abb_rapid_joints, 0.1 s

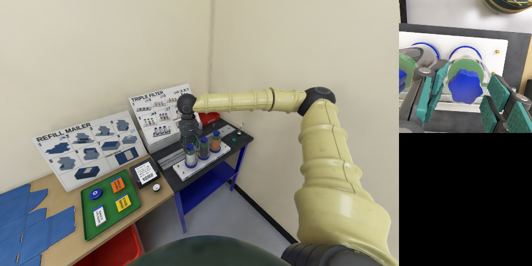R joints 104 45 81 120 99 86 -116, 624 -118 981, 0 0 -100, -16 99 0, 52. Torso joints 604. Base. Head -16 39. Camera 133 -25 1464, 75 -22 -63, -28 -96 0
MoveAbsJ [103.5,45.3,81.5,119.6,99.0,86.4,-115.9], vmax, fine, tool0;
g_MoveTo 52.1;
Set_torso [604.0];
Set_base [0.0,0.0,0.0];
Set_head [-16.4,38.9];

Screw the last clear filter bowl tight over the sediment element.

MoveAbsJ [102.2,45.4,82.9,119.6,98.5,87.3,-140.8], vmax, fine, tool0;
Set_torso [605.1];
